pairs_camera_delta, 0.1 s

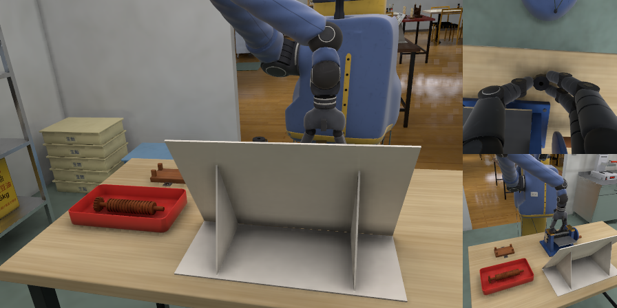R 266 34 1109, 6 93 37, 97 4 -26, 22, tips 0 -23 176, 15 21 178, -15 21 178. Camera 492, -7 -92 -38

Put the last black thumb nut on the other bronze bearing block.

position x=+0 y=+0 z=+0 grip=-16 thumb thumb_x=+0 thumb_y=+14 thumb_z=-6 index index_x=+0 index_y=-13 index_z=-5 middle middle_x=+0 middle_y=-14 middle_z=-6
